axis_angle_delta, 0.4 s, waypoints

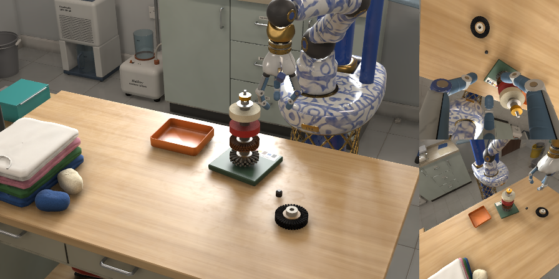R 565 34 301, 0 0 -100, -13 -99 0, 50, tips 0 -33 147, 29 16 147, -29 17 147. Base. Camera 2023 522 1105, -77 -37 -52, -42 91 -2

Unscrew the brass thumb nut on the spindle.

position: -5.3 -8.3 2.0; rotation: 0.00 0.00 -1.00 45.9; gripper: 5.0; thumb: 0.0 0.0 0.0; index: 0.0 0.0 0.0; middle: 0.0 0.0 0.0
base: 0.0 0.0 0.0
